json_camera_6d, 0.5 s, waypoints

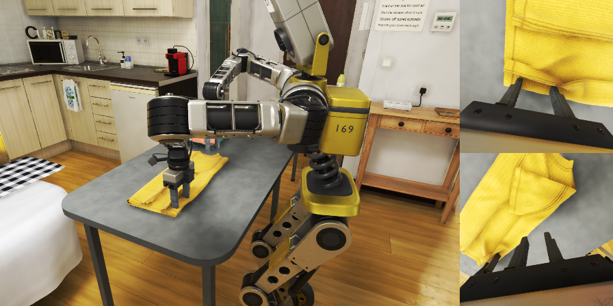R -66 -28 1070, -2 91 41, 79 -24 56, 32. L -160 152 921, -2 91 41, 39 -37 84, 55. Base. Camera 545, 2 -91 -41
{"right": {"position": [-0.066, -0.028, 1.070], "rotation": [-0.611, -0.338, 0.716, 0.791, -0.235, 0.564], "gripper": 0.032}, "left": {"position": [-0.160, 0.152, 0.921], "rotation": [-0.919, -0.177, 0.353, 0.394, -0.368, 0.842], "gripper": 0.055}, "base": [0.000, 0.000, 0.000]}

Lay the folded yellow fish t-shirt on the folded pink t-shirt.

{"right": {"position": [-0.062, -0.002, 1.042], "rotation": [-0.813, -0.257, 0.522, 0.582, -0.324, 0.746], "gripper": 0.032}, "left": {"position": [-0.209, 0.140, 0.940], "rotation": [-0.919, -0.178, 0.352, 0.394, -0.368, 0.842], "gripper": 0.055}, "base": [0.000, 0.000, 0.000]}
